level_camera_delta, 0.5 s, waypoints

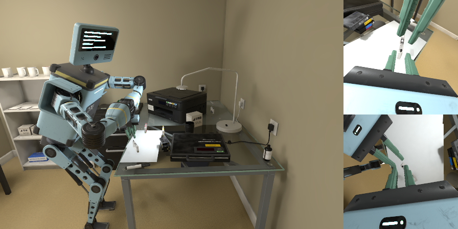R -271 506 1092, 0 97 26, 100 1 -2, 18. L -283 555 1119, 43 50 -75, -87 1 -49, 24. Base. Camera 621, -1 34 94, 100 3 0

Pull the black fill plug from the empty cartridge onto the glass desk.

R502537501 L515539474501502500498 B500500500
